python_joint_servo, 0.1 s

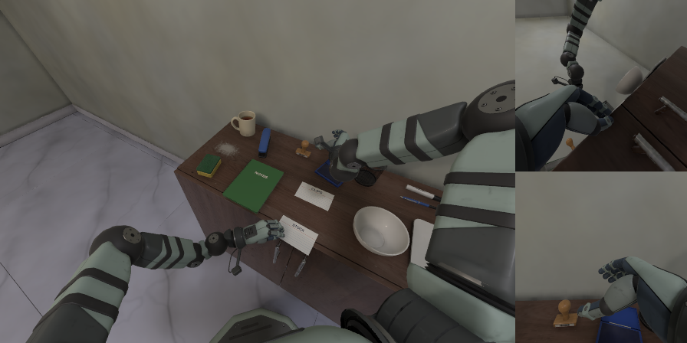R joints 136 37 12 116 35 57 53, 586 -380 949, 81 11 -58, 32 -91 28, 66, tips 13 0 105, 18 78 105, 3 79 105, -11 79 102. L joints 72 5 33 78 -64 -14 -97, 369 -155 781, -2 -85 -52, 1 52 -85, 2, tips 13 -31 104, 18 -43 105, 3 -46 105, -11 -45 102. Torso joints 666. Camera 130 -21 1396, 63 -16 -76, -24 -97 0
right.servo_j([2.376, 0.638, 0.203, 2.018, 0.604, 1.003, 0.918])
right.gripper.move(0.066)
right.move_thumb(0.013, 0.000, 0.105)
right.move_index(0.018, 0.078, 0.105)
right.move_middle(0.003, 0.079, 0.105)
right.move_ring(-0.011, 0.079, 0.102)
left.servo_j([1.249, 0.090, 0.576, 1.355, -1.116, -0.236, -1.686])
left.gripper.move(0.002)
left.move_thumb(0.013, -0.031, 0.104)
left.move_index(0.018, -0.043, 0.105)
left.move_middle(0.003, -0.046, 0.105)
left.move_ring(-0.011, -0.045, 0.102)
torso.move(0.666)

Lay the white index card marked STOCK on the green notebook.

right.gripper.move(0.065)
right.move_thumb(0.012, 0.000, 0.105)
right.move_ring(-0.010, 0.079, 0.102)
left.servo_j([1.271, 0.096, 0.570, 1.387, -1.111, -0.224, -1.691])
left.gripper.move(0.000)
left.move_thumb(0.014, -0.039, 0.101)
left.move_index(0.017, -0.037, 0.103)
left.move_middle(0.004, -0.044, 0.104)
left.move_ring(-0.011, -0.043, 0.101)
